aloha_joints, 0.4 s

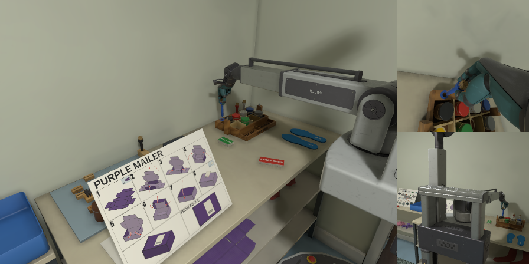R joints 11 87 217 -15 -51 25, 851 -177 156, 0 -1 -100, 86 -50 0, 18, tips 15 30 122, 24 64 123, 6 63 123, -8 28 64, -17 31 57. Torso joints 706. Base. Camera -63 849 675, 65 -60 -46, -68 -73 -2
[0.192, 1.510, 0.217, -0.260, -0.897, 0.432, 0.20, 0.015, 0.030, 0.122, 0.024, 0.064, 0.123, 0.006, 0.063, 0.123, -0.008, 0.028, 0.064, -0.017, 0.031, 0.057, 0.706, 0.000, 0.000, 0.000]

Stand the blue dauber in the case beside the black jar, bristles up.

[0.194, 1.501, 0.218, -0.271, -0.892, 0.436, 0.04, 0.017, 0.046, 0.116, 0.022, 0.054, 0.121, 0.006, 0.056, 0.120, -0.008, 0.028, 0.063, -0.016, 0.031, 0.058, 0.706, 0.000, 0.000, 0.000]
